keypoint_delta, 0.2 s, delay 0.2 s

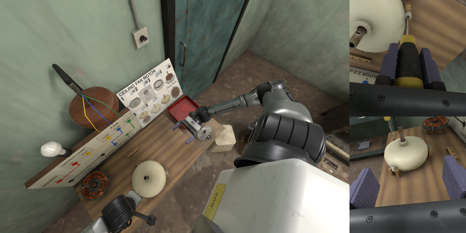R 35 674 215, -73 9 -68, -68 0 73, 94. L -173 655 -92, -1 100 0, -54 -1 -84, 29. Base. Camera 1674, 0 90 44, 100 0 0

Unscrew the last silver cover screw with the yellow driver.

R500500500 L499503500537500523470500478 B500500500
